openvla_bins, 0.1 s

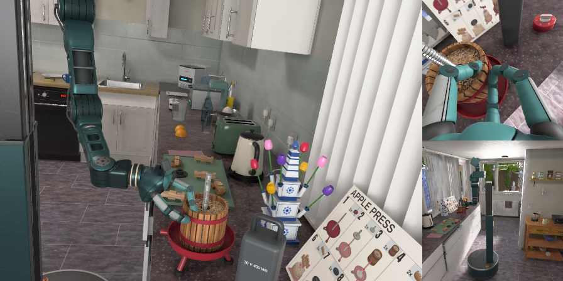R -63 194 849, 71 69 -16, -70 65 -29, 7, tips 0 -25 152, 5 3 151, -4 2 151. Base. Camera 1452, 12 -95 -30

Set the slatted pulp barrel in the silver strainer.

128 128 128 128 128 128 58 128 128 128 128 128 128 128 128 128 128 128 128
